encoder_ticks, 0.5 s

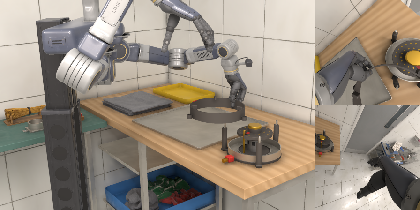R joints 86 104 -33 84 97 -110 9, 368 -429 490, 0 0 -100, 100 0 0, 96, tips 15 -12 123, 21 106 124, 4 106 125, -13 107 122, -28 104 102. L joints 21 78 -71 70 57 -101 81, 573 121 163, -30 -26 -92, -70 -59 39, 0, tips 18 -41 124, 23 -55 125, 3 -54 124, -12 -48 121, -28 -62 109. Torso joints 597. Base. Camera 342 -1493 647, -5 96 -28, 100 4 -4
3024,3226,1673,3009,3150,794,2147,96,15,-12,123,21,106,124,4,106,125,-13,107,122,-28,104,102,2291,2931,1242,2839,2699,900,2972,0,18,-41,124,23,-55,125,3,-54,124,-12,-48,121,-28,-62,109,597,0,0,2048

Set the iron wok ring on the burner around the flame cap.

3025,3226,1674,3010,3150,794,2147,96,15,-12,123,21,106,124,4,106,125,-13,107,122,-28,104,102,2244,2930,1272,2790,2690,842,3197,0,20,-77,102,19,-34,115,4,-43,119,-12,-45,119,-27,-62,109,597,0,0,2048
